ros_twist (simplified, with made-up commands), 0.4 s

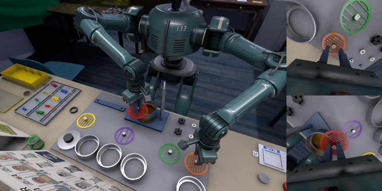R 442 -17 126, 0 0 -100, 92 -38 0, 14. L 526 278 62, 0 0 -100, -92 -39 0, 30. Base. Camera 859 208 672, -64 -30 -70, -41 91 -2

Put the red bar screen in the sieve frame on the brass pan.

right_twist: {linear: {x: -0.114, y: 0.046, z: 0.007}, angular: {x: 0.00, y: -0.02, z: 0.00}}
right_gripper: {position: 0.000}
left_twist: {linear: {x: 0.000, y: 0.000, z: 0.000}, angular: {x: 0.00, y: 0.00, z: 0.00}}
left_gripper: {position: 0.031}
cmd_vel: {linear: {x: 0.000, y: 0.000}, angular: {z: 0.000}}
